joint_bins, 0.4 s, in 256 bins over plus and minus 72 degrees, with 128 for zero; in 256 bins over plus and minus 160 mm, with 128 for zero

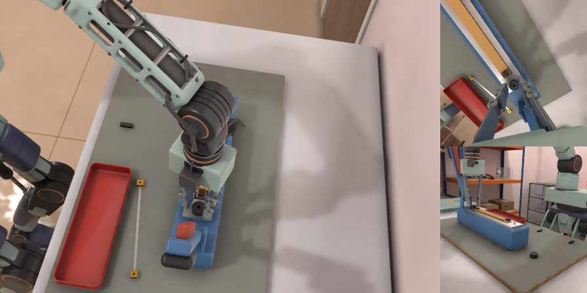R joints 5 43 -13 81 11 58 89, 591 -129 132, -1 1 -100, 94 -34 -1, 31. Torso joints 353. Base. Camera 635 -595 988, -2 58 -82, 99 14 7

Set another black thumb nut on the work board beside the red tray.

120 130 116 129 138 128 175 57 128 128 128 128
